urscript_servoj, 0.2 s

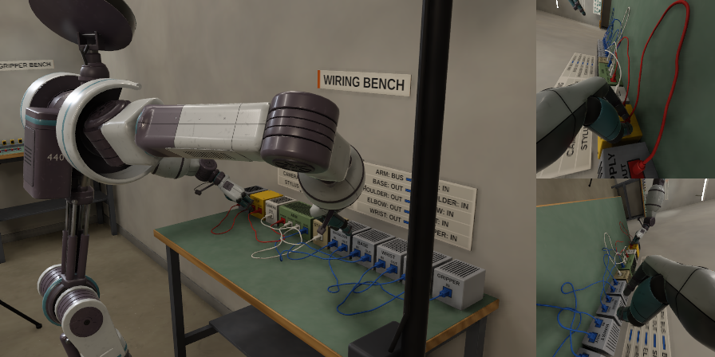R joints 129 75 -147 119 -59 7 81, 603 -322 208, 70 1 -71, 1 100 2, 15, tips 21 33 153, 23 83 155, 9 54 92. L joints 57 59 -68 76 128 -32 -127, 772 396 47, 70 -2 -72, 1 100 -2, 0, tips 22 -45 152, 25 -70 155, 9 -56 79. Torso joints 557. Base. Camera -370 -1276 739, 58 77 -27, 80 -60 -2
servoj([2.2544, 1.3140, -2.5716, 2.0702, -1.0301, 0.1256, 1.4146]) # right
rq_move(223) # right
set_thumb([0.021, 0.033, 0.153]) # right
set_index([0.023, 0.083, 0.155]) # right
set_middle([0.009, 0.054, 0.092]) # right
servoj([1.0000, 1.0219, -1.1851, 1.3346, 2.2384, -0.5561, -2.2190]) # left
rq_move(255) # left
set_thumb([0.022, -0.045, 0.152]) # left
set_index([0.025, -0.070, 0.155]) # left
set_middle([0.009, -0.056, 0.079]) # left
set_torso([0.557])
set_base([0.000, 0.000, 0.0000])

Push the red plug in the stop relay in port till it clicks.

servoj([2.2392, 1.3111, -2.5586, 2.0647, -1.0224, 0.1271, 1.4081]) # right
rq_move(224) # right
set_thumb([0.022, 0.034, 0.153]) # right
set_middle([0.008, 0.055, 0.093]) # right
servoj([1.0035, 1.0063, -1.1802, 1.3101, 2.2389, -0.5633, -2.2277]) # left
set_thumb([0.026, -0.080, 0.136]) # left
set_index([0.031, -0.035, 0.136]) # left
set_base([0.000, 0.000, -0.0002])
